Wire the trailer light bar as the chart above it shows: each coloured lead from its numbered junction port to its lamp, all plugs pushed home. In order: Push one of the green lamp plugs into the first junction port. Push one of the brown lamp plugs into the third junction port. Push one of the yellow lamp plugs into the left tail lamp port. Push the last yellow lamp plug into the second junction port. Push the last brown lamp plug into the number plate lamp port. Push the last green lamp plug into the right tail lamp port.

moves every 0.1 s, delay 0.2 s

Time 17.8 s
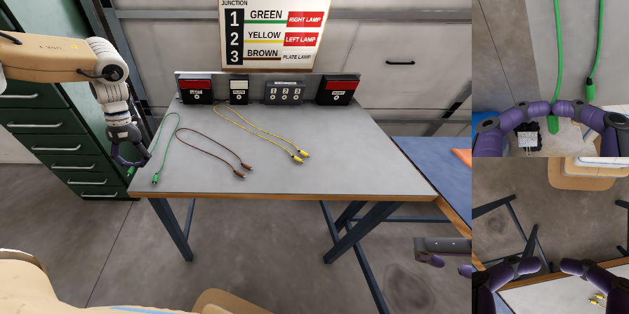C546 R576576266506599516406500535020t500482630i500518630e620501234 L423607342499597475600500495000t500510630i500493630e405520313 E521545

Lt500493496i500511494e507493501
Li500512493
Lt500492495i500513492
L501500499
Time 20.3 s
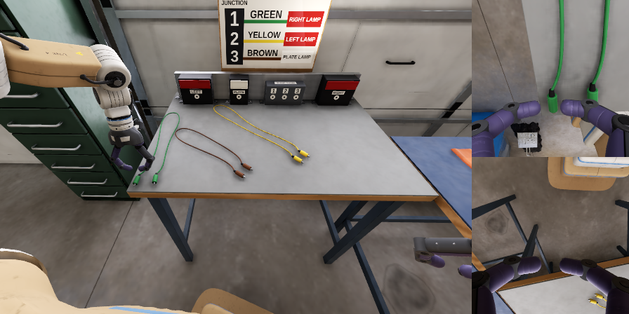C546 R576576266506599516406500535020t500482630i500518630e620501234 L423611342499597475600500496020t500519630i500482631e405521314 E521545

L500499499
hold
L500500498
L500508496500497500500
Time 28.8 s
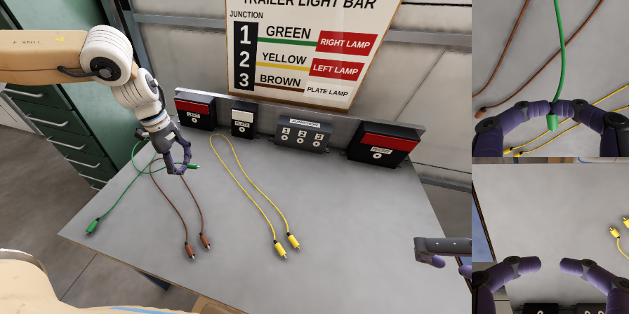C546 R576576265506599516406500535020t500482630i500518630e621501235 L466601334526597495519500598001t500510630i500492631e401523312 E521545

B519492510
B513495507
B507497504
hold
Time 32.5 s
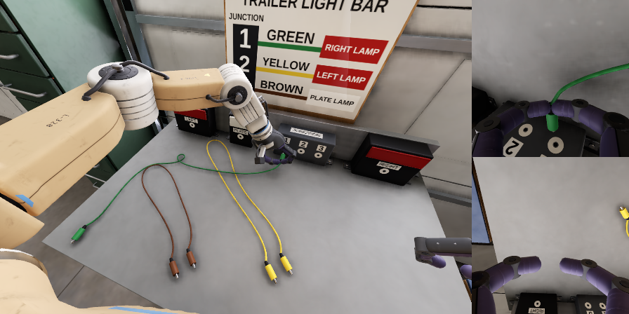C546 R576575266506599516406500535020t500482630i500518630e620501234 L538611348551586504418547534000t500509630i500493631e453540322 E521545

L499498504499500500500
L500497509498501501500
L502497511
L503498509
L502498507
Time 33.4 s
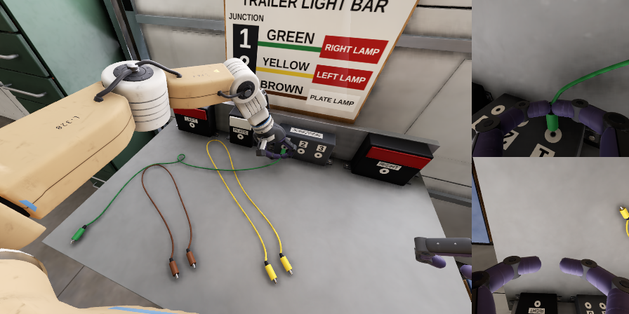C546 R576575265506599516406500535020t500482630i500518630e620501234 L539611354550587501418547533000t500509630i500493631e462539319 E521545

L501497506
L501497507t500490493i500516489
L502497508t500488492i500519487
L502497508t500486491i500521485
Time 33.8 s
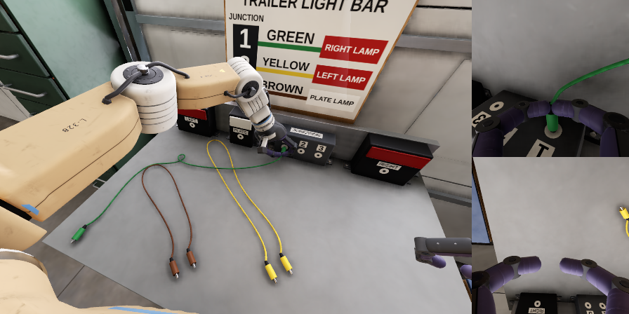C546 R576575266506599516406500535020t500482630i500518630e620501234 L540611356550587501418547533000t500510630i500493631e466539318 E521545

L501497507t500485489i500523483
Lt500483488i500525480
Lt500483487i500526479
hold
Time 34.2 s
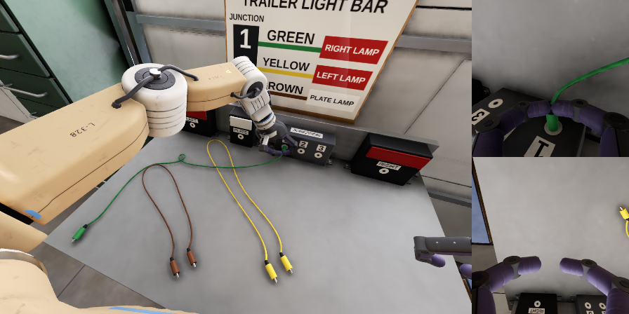C546 R576575266506599516406500535020t500482630i500518630e620501235 L541611358550587500418547533000t500509630i500493631e470540316 E521545

hold
L500498503
L499498500
L498498498
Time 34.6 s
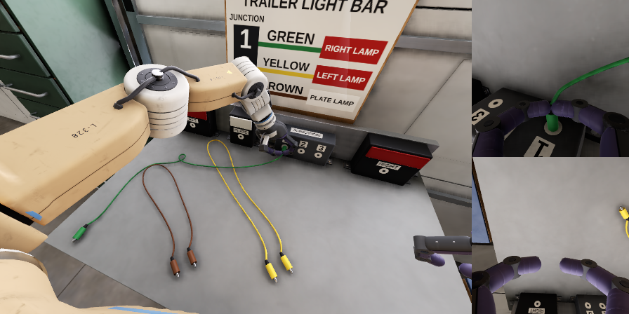C546 R576575266506599516406500535020t500482630i500518630e620501235 L541611358550587501418547533000t500509630i500493631e469540317 E521545

L498498497
hold
hold
Lt500486490i500522484
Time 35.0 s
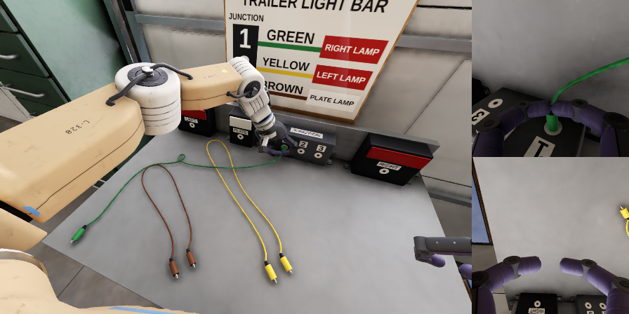C546 R576575266506599516406500535020t500482630i500518630e620501234 L541611357550587502418547533000t500509630i500493631e466539317 E521545

Lt500489493i500517489
L498498497t500492495i500513492
L498498496
hold
Lt500489493i500516489
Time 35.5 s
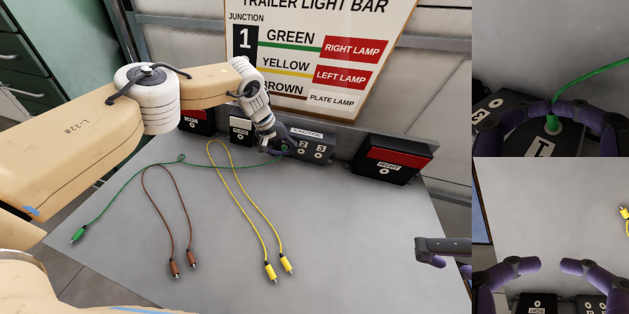C546 R576575265506599516406500535020t500482630i500518630e620501233 L541611357550587502418547533000t500510630i500493631e465539317 E521545

Lt500488492i500518487
Lt500486491i500521485
Lt500488492i500518487
Lt500496496i500507494
L498499497t500506499i500494499
Lt500509500i500489500
Lt500509500i500488500
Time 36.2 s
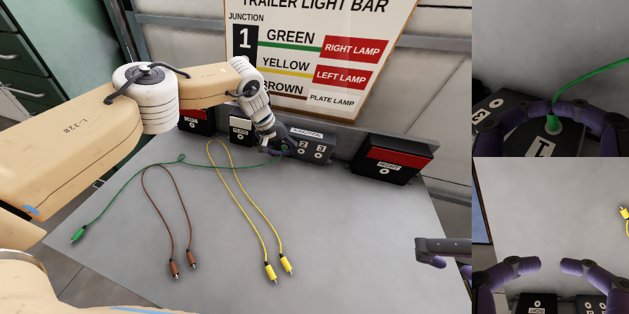C546 R576575265506599516406500535020t500482630i500518630e620501233 L541610357550587502418547534002t500511630i500492630e465539317 E521545

Li500492501
Lt500501500i500497500
hold
L497497498
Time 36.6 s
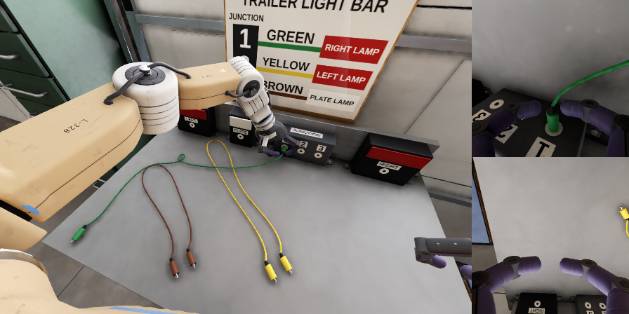C546 R576575265506599516406500535020t500482630i500518630e620501234 L540611357550587502418547533021t500520630i500482630e465539318 E521545

L496495497
L492490496
L488484493
L482478488500503500500
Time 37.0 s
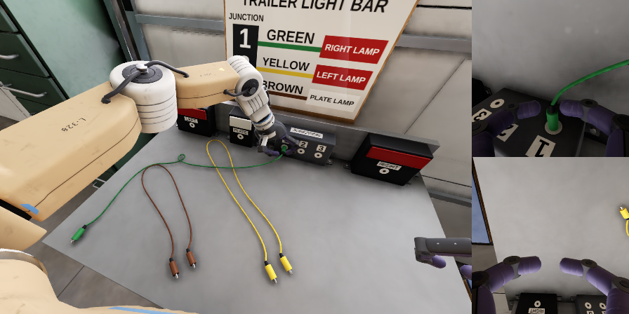C546 R576575265506599516406500535020t500482630i500518630e620501234 L539609356550587502418547533020t500519630i500482630e463538319 E521545

L478474482501508501500
L473474475502513502500
L470477468503519503500
L466482462504526504500
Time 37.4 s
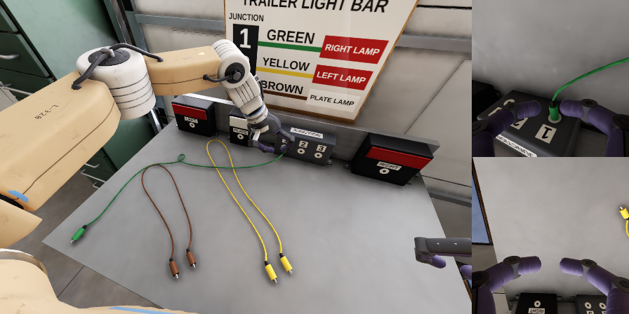C546 R576575265506599516406500535020t500482630i500518630e620501233 L532600350549587499421545542020t500519630i500482630e450533322 E521545

L464489458505532504500e473483500
L462497456507535504500
L461502455508538504500
L460504454508540502500
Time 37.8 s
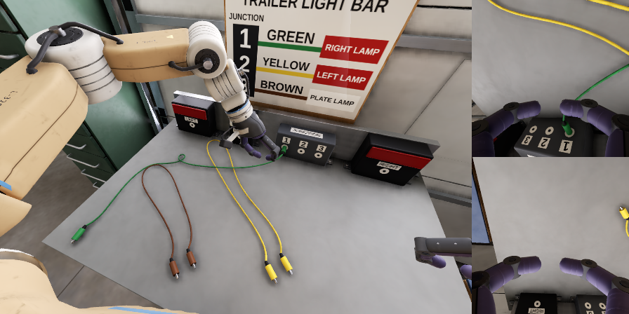C546 R576575266506599516406500535020t500482630i500518630e620501234 L517595333542590488443536574020t500519630i500482630e437526322 E521545

L459505453508540501500
L459506452508540500500
L459505452508541498500
L459505452508541497500
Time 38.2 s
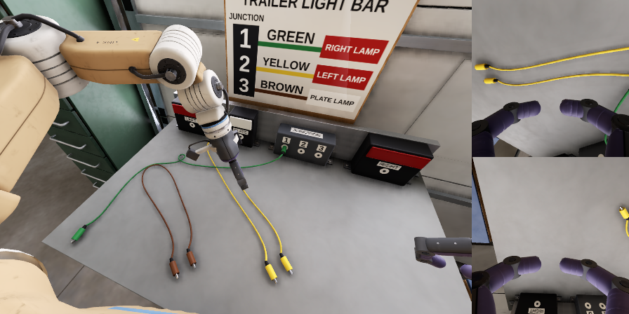C546 R576575266506599516406500535020t500482630i500518630e620501234 L501597315532593480491524597020t500519630i500482630e425525321 E521545

L458505452507542496500e476497493
L460506454506541495500
L463508456505540494500
L469513463504537494500
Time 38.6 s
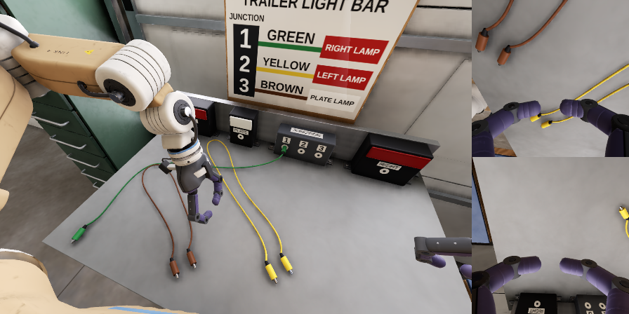C546 R576575266506599516406500535020t500482630i500518630e620501234 L485600296525594475546511588020t500519630i500482630e414524318 E521545

L477519472503534494500
L486520481501527495500
L493517489500518497500
L498510495500509498500
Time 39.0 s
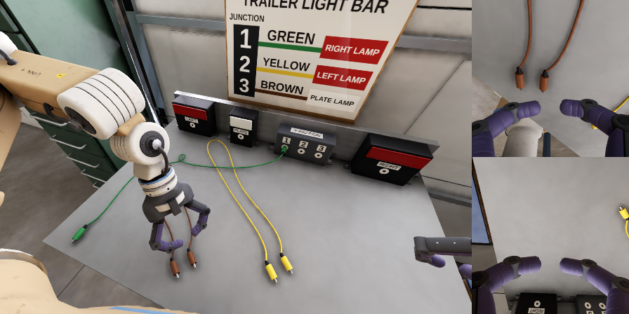C546 R576575266506599516406500535020t500482630i500518630e620501234 L475607284520593469582502557020t500519630i500482630e410530318 E521545

L499504498500504499500
hold
hold
hold
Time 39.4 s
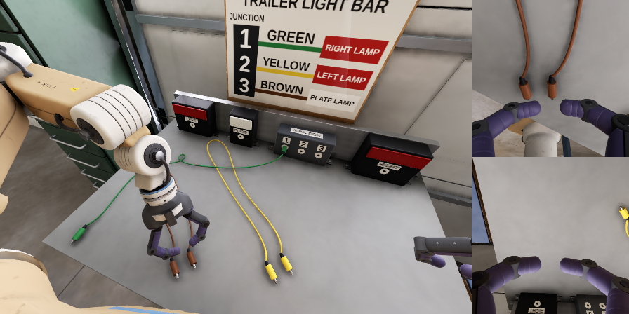C546 R576575266506599516406500535020t500482630i500518630e620501234 L474610283519593467587500550020t500519630i500482630e410532318 E521545

hold
hold
L501499500
L502499500
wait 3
L500508501501499500500
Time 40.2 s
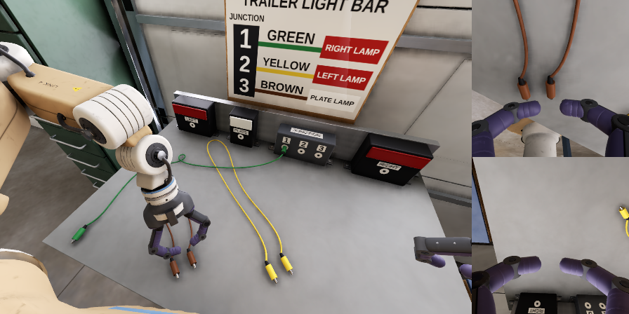C546 R576575266506599516406500535020t500482630i500518630e620501234 L475610283519593467587500550020t500519630i500482630e411532319 E521545

L500518503
L500520502500499500500e503511502
L500514501e502507502
L503509501
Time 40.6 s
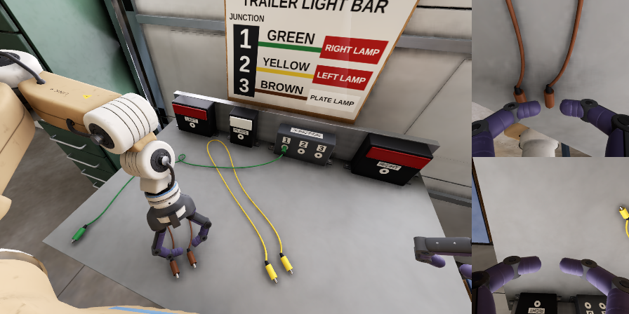C546 R576575266506599516406500535020t500482630i500518630e620501234 L475616284519593468586500551020t500519630i500482630e411536319 E521545

L506505502
L508504503
L507505503
L504504502
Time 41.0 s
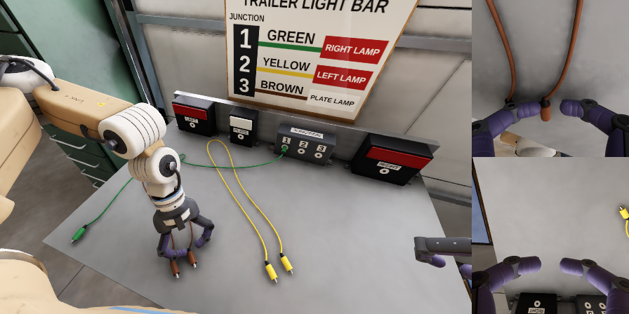C546 R576575266506599516406500535020t500482630i500518630e620501234 L477619285519593468586500551020t500519630i500482630e414537320 E521545

hold
L500500499
L500500499t500495501i500505501
hold
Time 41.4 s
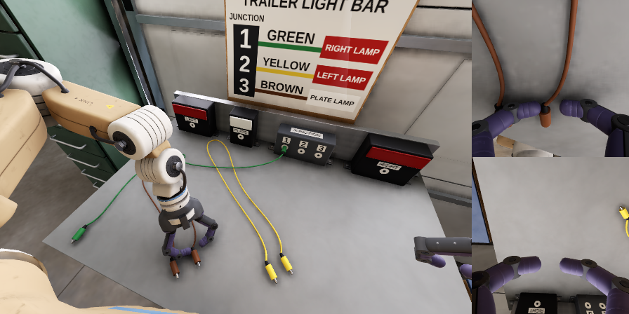C546 R576575266506599516406500535020t500482630i500518630e620501234 L478621286519593468586500551020t500518629i500482630e415538321 E521545

hold
Lt500497500i500505500
Li500505500
Lt500498500i500505500
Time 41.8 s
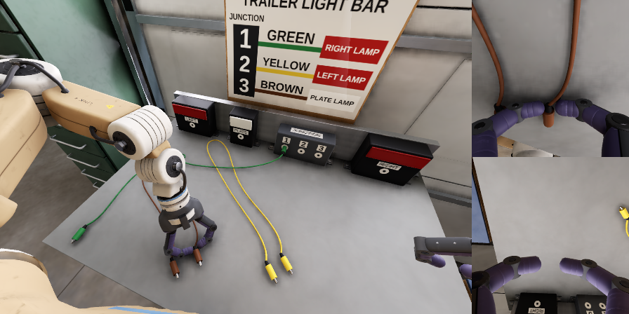C546 R576575266506599516406500535020t500482630i500518630e620501234 L478621286519593468586500551009t500513630i500487630e415538321 E521545

Lt500497500i500504500
Li500499500
Lt500496500
Lt500496500
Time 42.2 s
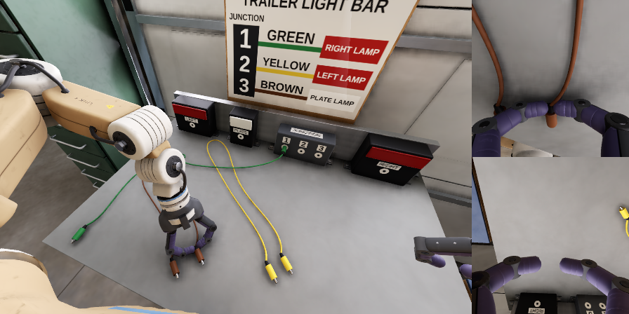C546 R576575266506599516406500535020t500482630i500518630e620501234 L478621286519593468586500551005t500511630i500490630e415538321 E521545

Lt500496500
Lt500496500
hold
Lt500501500i500501500
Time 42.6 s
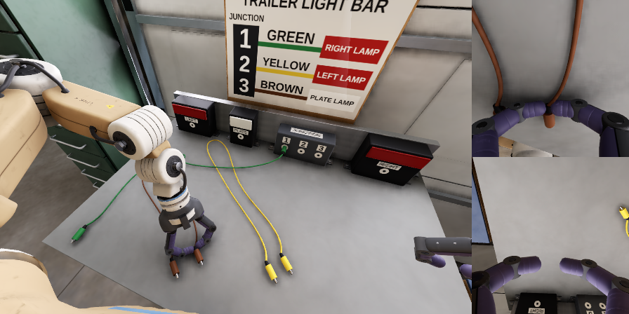C546 R576575266506599516406500535020t500482630i500518630e620501234 L478621286519593468586500551004t500508630i500487630e415538321 E521545

Lt500495496i500511494
Lt500489492i500520488
Lt500484488i500525482
L500497499t500488492i500520487
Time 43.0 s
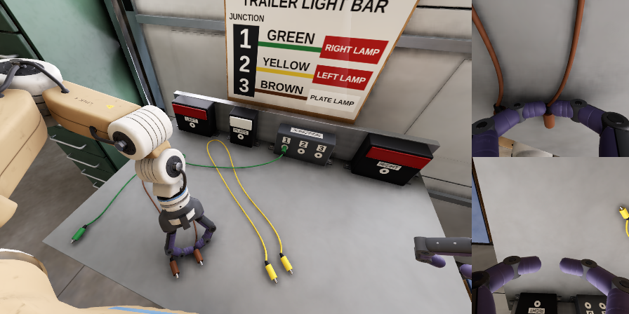C546 R576575266506599516406500535020t500482630i500518630e620501234 L478621286519593468586500551001t500507629i500489629e415538321 E521545

L500493499t500491495i500514492
L500486499t500494496i500511494
L500479499
L499471499t500493496
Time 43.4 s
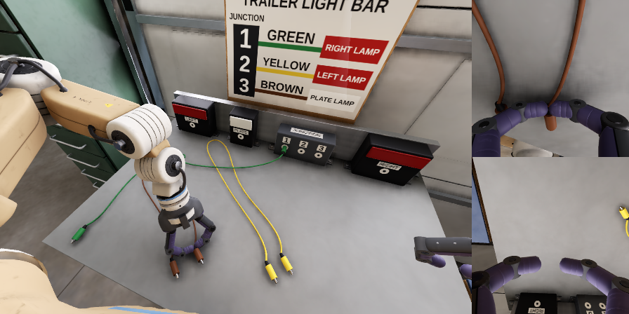C546 R576575266506599516406500535020t500482630i500518630e620501234 L478618286519593468586500551001t500507629i500490630e415537320 E521545

L499467499
L500468499t500492495i500513493
L500473499t500490494i500515491
L500482499t500488492i500518489
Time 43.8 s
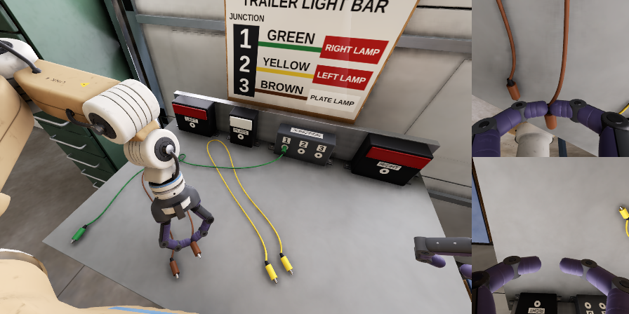C546 R576575266506599516406500535020t500482630i500518630e620501234 L478606286519593468586499551001t500507629i500490630e412529319 E521545

Lt500487491i500520487
Lt500490494i500516491
Lt500493496i500512494
B500500499
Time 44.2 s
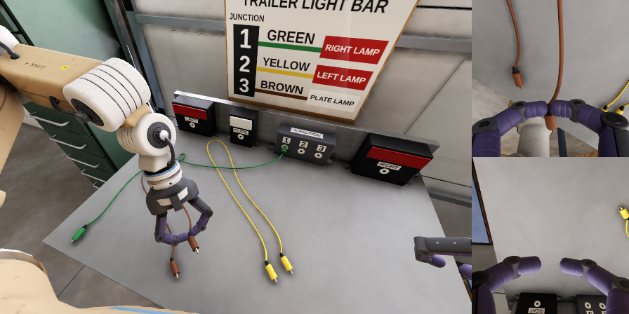C546 R576575266506599516406500535020t500482630i500518630e620501234 L478602286519593468586500551000t500507629i500490630e412526318 E521545

Li500512493 B500500490
Lt500492495 B500501474
B500503457
B500504444
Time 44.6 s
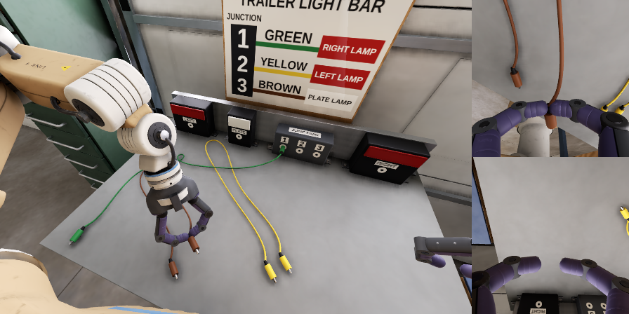C546 R576575266506599516406500535020t500482630i500518630e620501234 L478602286519593468586500551001t500507630i500490630e412526318 E521545

B500504436
B500504434
B500503441
B500503452
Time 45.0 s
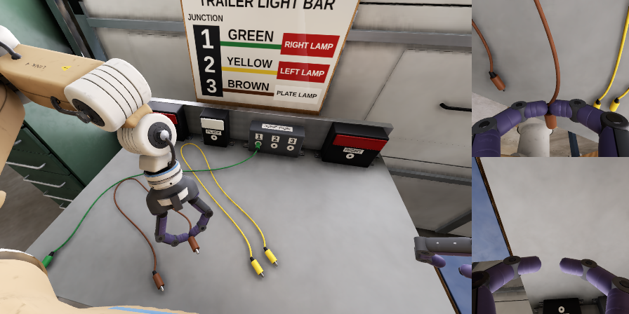C546 R576575266506599516406500535020t500482630i500518630e620501234 L478602286519593468586500551001t500507630i500490630e412526318 E521545

B500502469
hold
hold
hold
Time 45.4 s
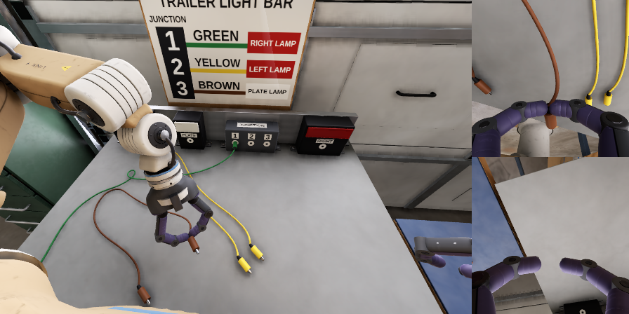C546 R576575266506599516406500535020t500482630i500518630e620501234 L478602286519593468586500551001t500507630i500490630e412526318 E521545

L504498503500495500500 B500500500
L509498509500488501500
L516497518499478502500
L521497525499470503500
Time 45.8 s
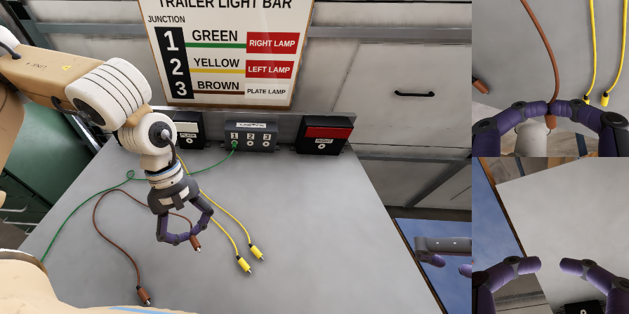C546 R576575266506599516406500535020t500482630i500518630e620501234 L480602288521593469582500557001t500507630i500490630e412527318 E521545

L525498529498463503500
L527499530498460503500t500490494i500515491
L528499531497459503500t500489492i500517489
L527499531497460502500t500487491i500520487e517499504
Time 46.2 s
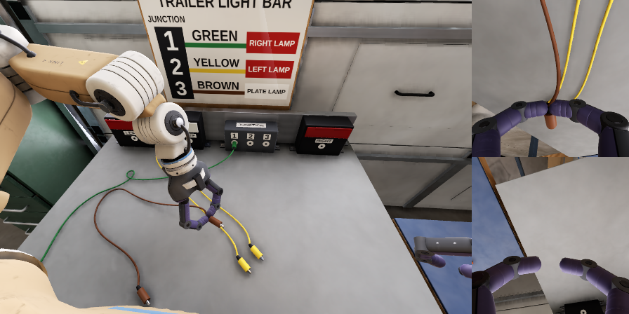C546 R576575266506599516406500535020t500482630i500518630e620501234 L490602300529593479545506589001t500507630i500490630e416528320 E521545

L527500530497460501500t500486490i500522485e518499504
L528500530497459501500t500484488i500524482
L527501530497459500500i500525481
L527501530497459500500
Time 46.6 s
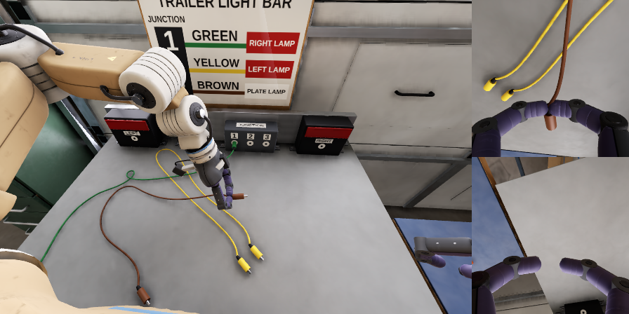C546 R576575266506599516406500535020t500482630i500518630e620501234 L501602314535593493489512599000t500506630i500490630e424528322 E521545

L527500530497459499500
L528500530497460498500
L528500530497460498500
L527501529497460498500e538502498
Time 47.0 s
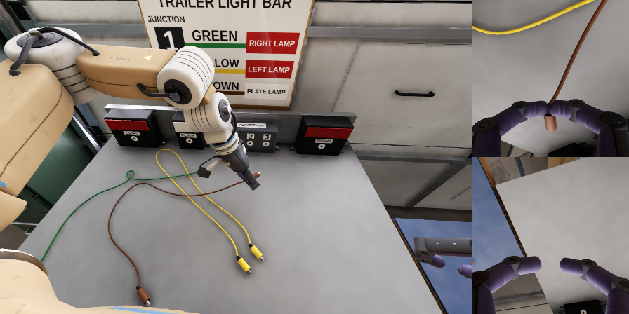C546 R576575266506599516406500535020t500482630i500518630e620501234 L512603327535593508437517575000t500506630i500490630e435529323 E521545

L525502530498462497500e537501496
L522504529499466497500
L517508529500473497500
L510513528500481498500
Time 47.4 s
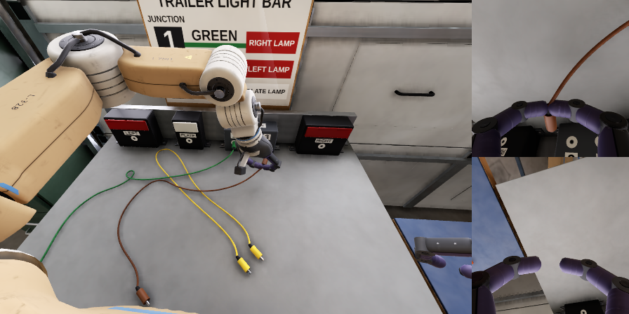C546 R576575266506599516406500535020t500482630i500518630e620501234 L523604340530593521408522532000t500506630i500490630e450529322 E521545

L504514526500489499500
L501512522501494499500
L500507514501498499500
L499503508
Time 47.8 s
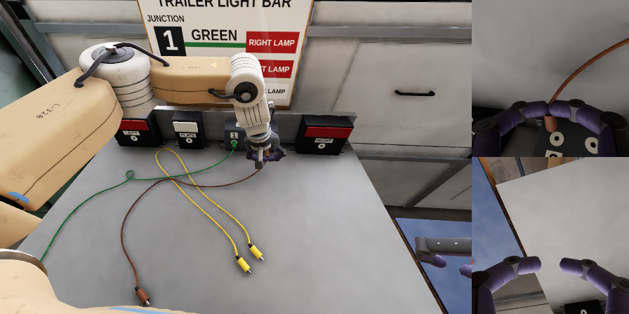C546 R576575266506599516406500535020t500482630i500518630e620501233 L526610351527593526404524513000t500506630i500490630e456534320 E521545

Lt500487490i500521486
Lt500490493i500516490
Lt500493495i500512493
hold
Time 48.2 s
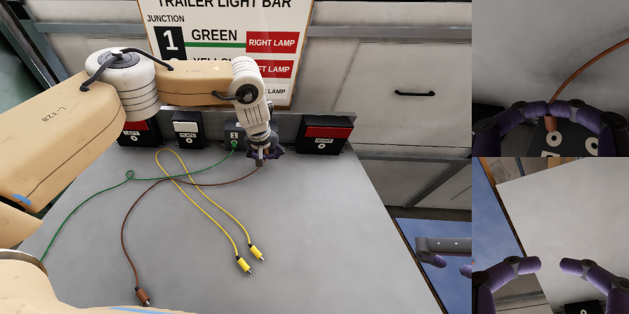C546 R576575265506599516406500535020t500482630i500518630e620501233 L526611353527593527404524512000t500506630i500490630e457535320 E521545

Lt500492495
hold
L498499499
hold
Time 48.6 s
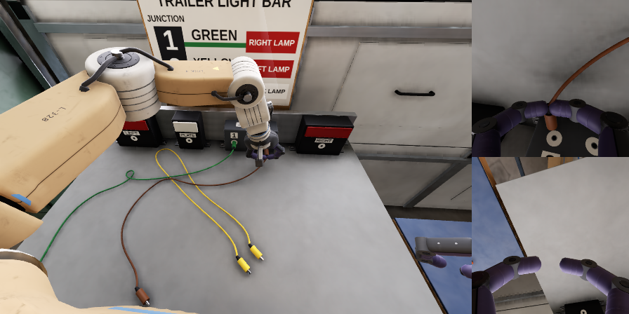C546 R576575265506599516406500535020t500482630i500518630e620501233 L526611353527592527404524512001t500507630i500490630e457535320 E521545

hold
L498498499
hold
hold
L500499506
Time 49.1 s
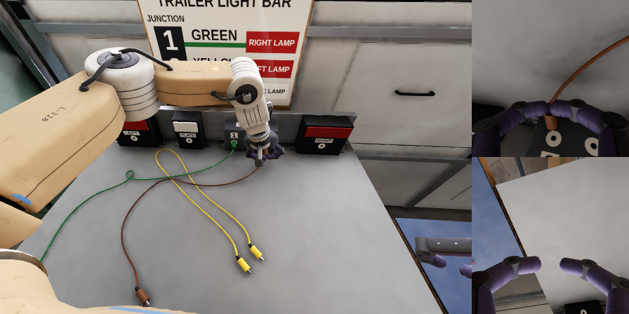C546 R576575265506599516406500535020t500482630i500518630e620501233 L526611353527592527404524513001t500507630i500490630e456535321 E521545

L501499512499500500500
L501498513
L500498509
L499498506
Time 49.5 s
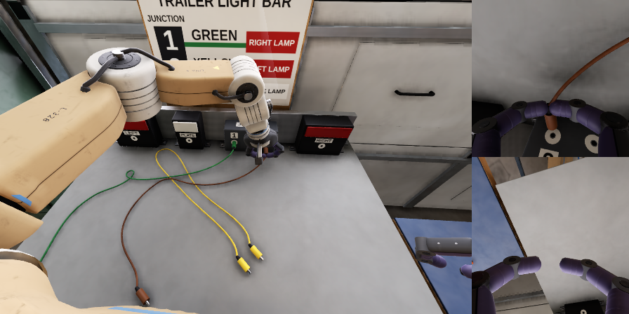C546 R576575266506599516406500535020t500482630i500518630e620501233 L526611357527593526404524512001t500507630i500490630e458535320 E521545

L499498505
L500498506
L500498507
L499497508t500490493i500515491
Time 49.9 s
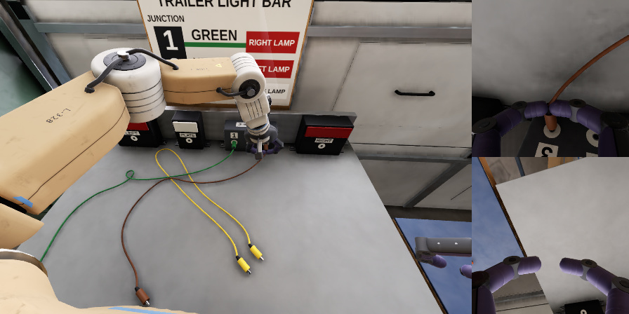C546 R576575265506599516406500535020t500482630i500518630e620501234 L526611359527593526404524512001t500507630i500490630e460535320 E521545

L498497509t500488492i500518489
L498497510t500487491i500520487
L499497509t500485489i500522485
L499497507t500484487i500524482
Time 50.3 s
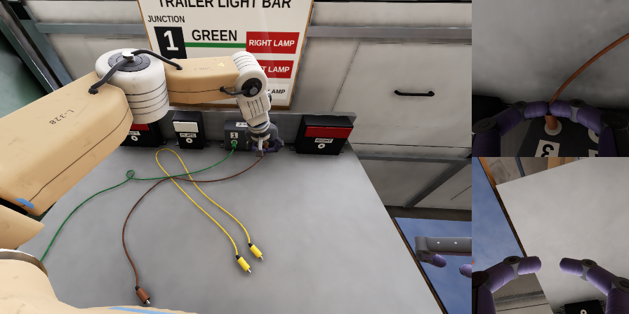C546 R576575266506599516406500535020t500482630i500518630e620501234 L527611362527593525404524513001t500507630i500490630e461535320 E521545

Lt500483487i500525481
hold
hold
L499497503
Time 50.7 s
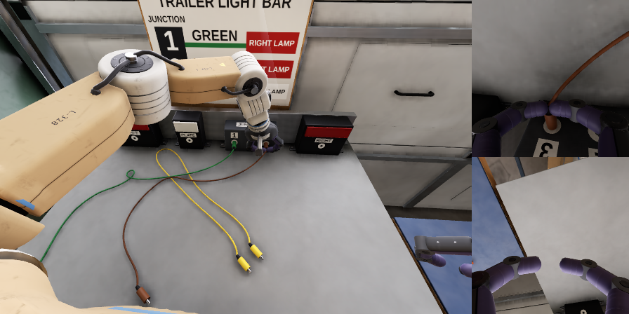C546 R576575266506599516406500535020t500482630i500518630e620501235 L527611362527593525404524513000t500507630i500490630e462535320 E521545

L499498500
L498498498
L498498497
hold
Lt500487490i500521486
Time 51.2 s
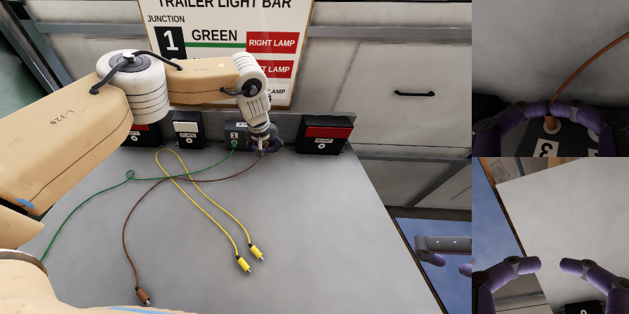C546 R576575266506599516406500535020t500482630i500518630e620501234 L527611361527593526404524512000t500506630i500490630e460535319 E521545

Lt500490493i500516490
Lt500491494i500515491
Lt500490493i500516490
Lt500495495i500511493
Lt500504498i500500498
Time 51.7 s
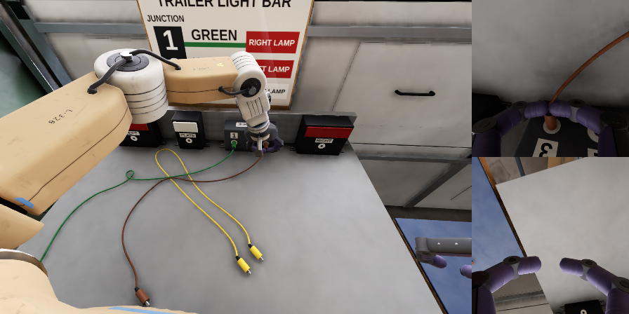C546 R576575265506599516406500535020t500482630i500518630e620501233 L526611361527593526404524512000t500507630i500490630e460535319 E521545

Lt500511500i500493500
L499499498t500511501i500491501
Lt500510501i500491502
Lt500503500i500496501
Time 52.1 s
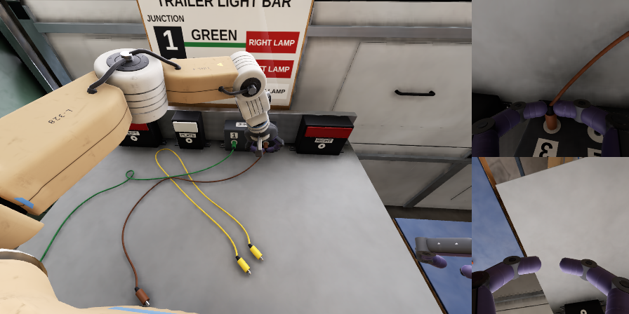C546 R576575265506599516406500535020t500482630i500518630e620501233 L526611361527593526404524512014t500516630i500485630e460535319 E521545

Li500499500
hold
L498496498t500499500
L497492497
L495485493
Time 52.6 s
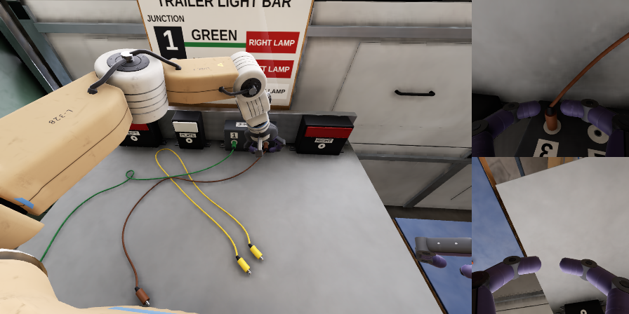C546 R576575265506599516406500535020t500482630i500518630e620501233 L527611361527593526404524512021t500519630i500482631e460535319 E521545

L494480488500501500500
L492475480500505500500
L491473472500511501500e483481502
L490474464501518502500
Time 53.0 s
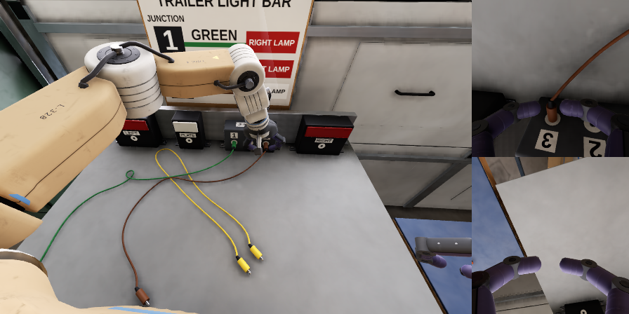C546 R576575265506599516406500535020t500482630i500518630e620501233 L525605358527593526404524513020t500519630i500482631e455531320 E521545

L489479460501523503500
L489486456502530503500
L488494454502535503500
L488501453503539503500
